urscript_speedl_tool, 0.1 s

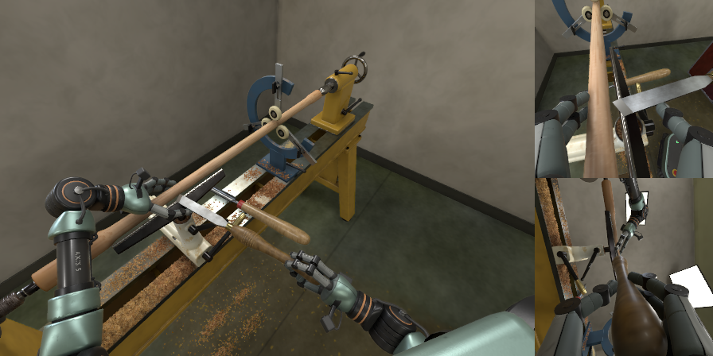R 57 544 253, -84 -15 51, 16 -99 -2, 12, tips 0 -15 143, 12 13 145, -12 15 145. L -244 524 428, 61 62 50, 61 5 -79, 90, tips 0 54 145, 12 -55 147, -12 -53 147. Base. Head -17 46. Camera 1659, 0 72 70, 100 0 0

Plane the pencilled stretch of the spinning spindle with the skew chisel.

speedl(in_tool([-0.011, -0.004, 0.024, 0.00, 0.00, 0.00]), a=5) # right
rq_move(254) # right
set_thumb([0.000, 0.000, 0.000]) # right
set_index([0.000, 0.000, 0.000]) # right
set_middle([0.000, 0.000, 0.000]) # right
speedl(in_tool([0.007, 0.004, 0.007, 0.00, 0.00, 0.00]), a=5) # left
rq_move(103) # left
set_thumb([0.000, 0.000, 0.000]) # left
set_index([0.000, 0.000, 0.000]) # left
set_middle([0.000, 0.000, 0.000]) # left
set_base([0.000, 0.000, 0.00])
set_head([0.00, 0.00])
